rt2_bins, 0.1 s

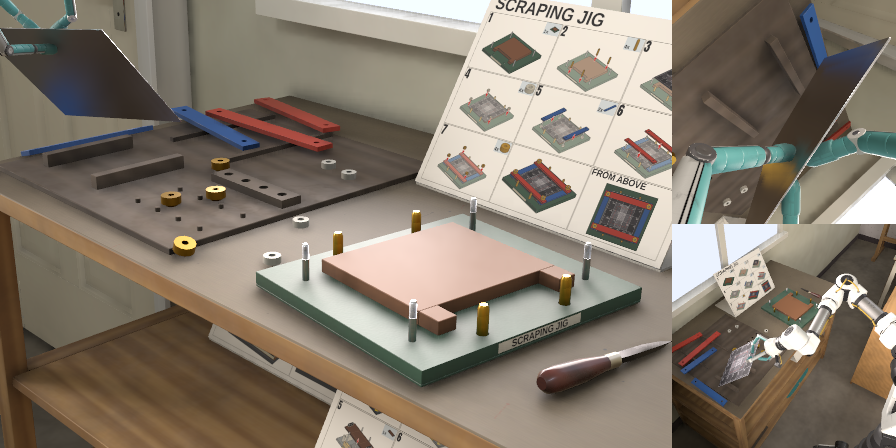R 663 -113 200, 67 1 -74, 73 13 67, 20, tips 0 7 194, 14 15 168, -15 15 169. Base. Camera -371 -1219 508, 79 49 -36, 53 -85 0

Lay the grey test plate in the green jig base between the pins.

0 123 125 129 129 132 143 210 128 128 128 128 128 128 128 128 128 128 128 128
